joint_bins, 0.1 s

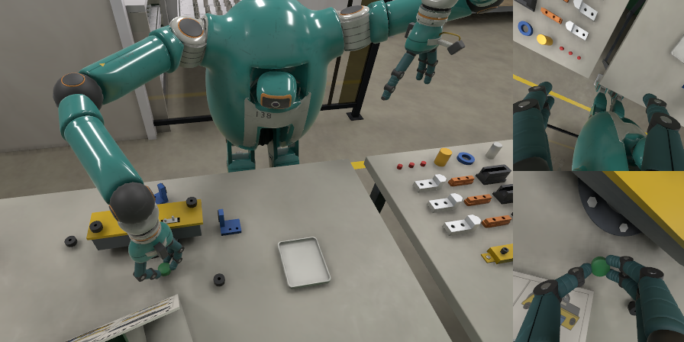R joints 79 69 -73 81 -86 79 81, 525 -352 880, -2 3 -100, -61 79 4, 18, tips 0 -17 144, 12 18 146, -12 18 146. L joints 110 95 -61 128 -55 102 -1, 300 270 1152, 1 0 -100, 42 -91 1, 126, tips 0 75 145, 12 -74 147, -12 -74 147. Torso joints 470. Base. Camera 918 -227 1548, -70 15 -70, 19 98 2

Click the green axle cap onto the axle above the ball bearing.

128 128 128 128 128 128 128 6 128 128 128 128 128 128 128 128 128 128 128 128 128 128 128 128 255 128 128 128 128 128 128 128 128 128 128 128 128 128
